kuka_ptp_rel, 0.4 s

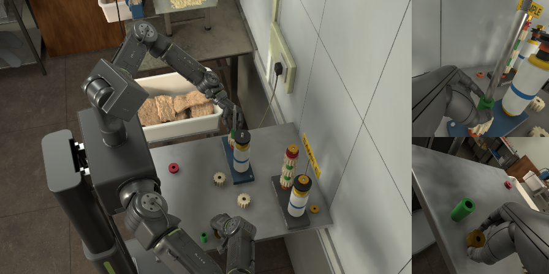R joints 64 66 -105 124 95 -43 -67, 283 -166 15, 0 0 -100, -34 94 0, 16, tips 13 20 104, 13 59 105, 5 37 61, -8 34 55, -18 33 50. L joints 87 64 -123 103 -2 22 135, 463 163 117, -28 -76 -59, -94 34 0, 13, tips 13 -22 104, 12 -57 106, 6 -38 53, -9 -35 47, -18 -35 42. Torso joints 802. Base. Camera 91 -784 1476, 16 57 -81, 95 -32 -4

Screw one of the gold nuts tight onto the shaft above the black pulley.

R: PTP_REL {A1 3.96, A2 0.12, A3 2.81, A4 4.18, A5 0.59, A6 -3.51, A7 6.85}
R: GRIP(0.0)
R: SET_thumb({thumb_x 0.7, thumb_y 6.5, thumb_z -2.1})
R: SET_index({index_x 0.7, index_y -5.2, index_z -1.8})
R: SET_middle({middle_x 0.0, middle_y 0.1, middle_z -2.8})
R: SET_ring({ring_x 0.4, ring_y 0.0, ring_z -2.5})
R: SET_little({little_x 0.8, little_y 0.5, little_z -2.5})
L: PTP_REL {A1 6.33, A2 9.10, A3 -7.70, A4 7.60, A5 -8.66, A6 -2.87, A7 1.92}
L: GRIP(37.8)
L: SET_thumb({thumb_x -0.1, thumb_y 16.6, thumb_z 1.0})
L: SET_index({index_x 0.0, index_y -17.4, index_z -0.2})
L: SET_middle({middle_x 0.0, middle_y 1.7, middle_z 6.9})
L: SET_ring({ring_x 0.4, ring_y 0.8, ring_z 5.6})
L: SET_little({little_x -0.5, little_y 0.5, little_z 4.0})
